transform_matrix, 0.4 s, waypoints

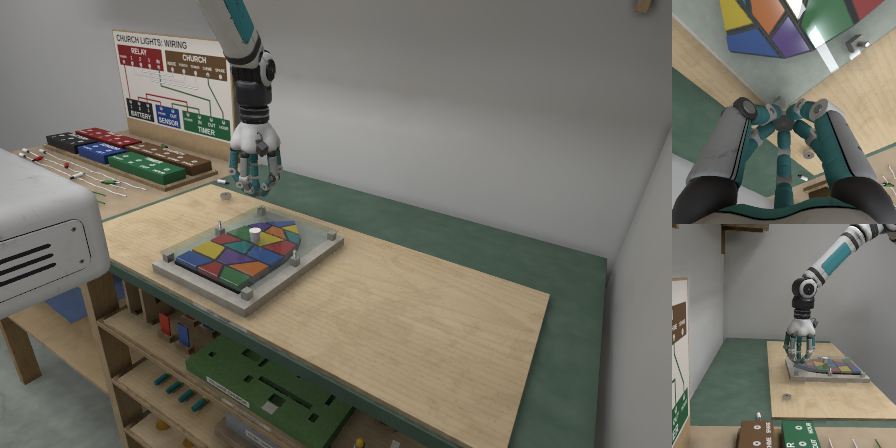R 641 197 94, 0 0 -100, 3 100 0, 22, tips 0 -19 146, 18 -6 145, 12 16 146, -11 15 146, -18 -6 146. Base. Camera 20 -423 438, 75 49 -44, 57 -82 5
matrix: -0.999 0.035 0.003 0.641 0.035 0.999 0.002 0.197 -0.003 0.002 -1.000 0.094; gripper: 0.022; thumb: 0.000 -0.019 0.146; index: 0.018 -0.006 0.145; middle: 0.012 0.016 0.146; ring: -0.011 0.015 0.146; little: -0.018 -0.006 0.146
base: 0.000 0.000 0.000

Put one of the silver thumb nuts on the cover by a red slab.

matrix: -0.809 -0.588 -0.006 0.584 -0.588 0.809 0.000 0.097 0.005 0.004 -1.000 0.094; gripper: 0.008; thumb: 0.000 -0.011 0.142; index: 0.008 -0.003 0.141; middle: 0.004 0.006 0.140; ring: -0.005 0.006 0.140; little: -0.008 -0.002 0.140
